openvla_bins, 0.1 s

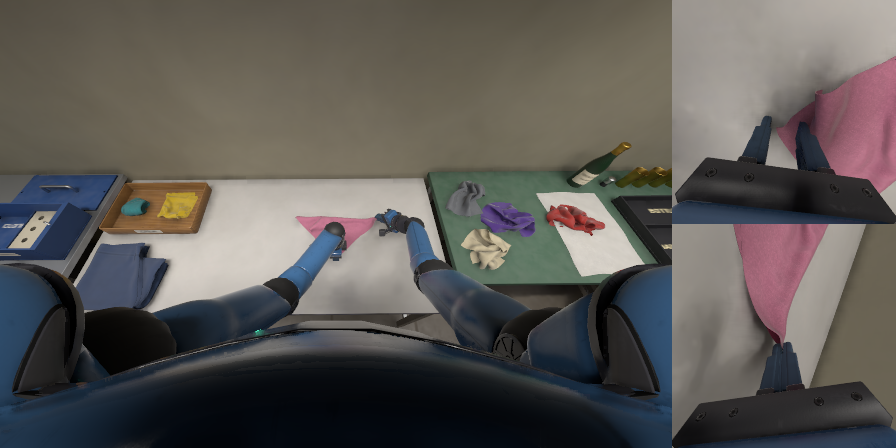R 201 -32 1052, -44 -20 88, -51 -75 -43, 2. L -1 134 999, 2 47 88, -3 -88 47, 36. Base. Head 0 60. Camera 946, 0 -50 -87

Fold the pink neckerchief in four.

128 128 128 128 128 128 0 128 128 128 128 128 128 83 128 128 128 128 128
